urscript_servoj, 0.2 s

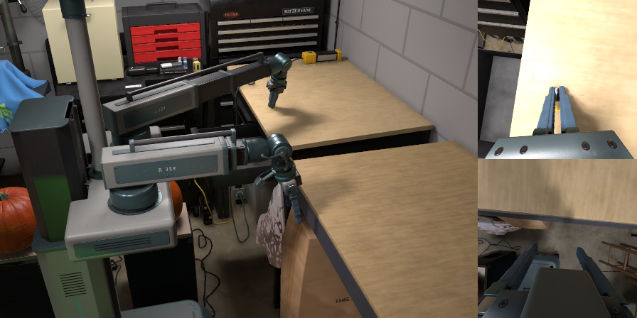R joints 0 4 9 0 -76 0, 520 -170 210, 24 0 -97, 0 -100 0, 80. L joints 30 154 191 -20 -84 -107, 677 630 218, -7 34 -94, 98 22 0, 8. Torso joints 685. Camera 114 -1273 1073, 18 85 -50, 98 -22 -1
servoj([0.0025, 0.004, 0.009, 0.0043, -1.3309, -0.0029]) # right
rq_move(0) # right
servoj([0.5307, 0.154, 0.191, -0.3433, -1.4592, -1.8631]) # left
rq_move(231) # left
set_torso([0.685])

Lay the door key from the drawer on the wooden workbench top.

rq_move(167) # left
